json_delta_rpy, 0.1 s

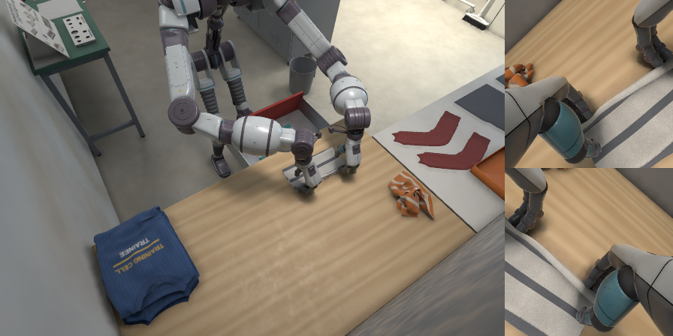R 801 -29 843, -38 -4 -92, 92 9 -39, 41, tips 21 25 153, 30 88 155, 6 86 154. L 807 174 844, -38 6 -92, -91 13 39, 43, tips 21 -25 154, 30 -88 155, 6 -89 155. Base. Camera 1301 -560 1971, -49 28 -83, 50 87 0

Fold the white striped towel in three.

{"right": {"position": {"x": 1.5, "y": -0.2, "z": 0.4}, "rotation": {"roll": 0.0, "pitch": -0.9, "yaw": 0.0}, "grip": 0.38}, "left": {"position": {"x": 1.4, "y": -0.2, "z": -0.1}, "rotation": {"roll": 0.0, "pitch": -0.9, "yaw": 0.0}, "grip": 0.38}}
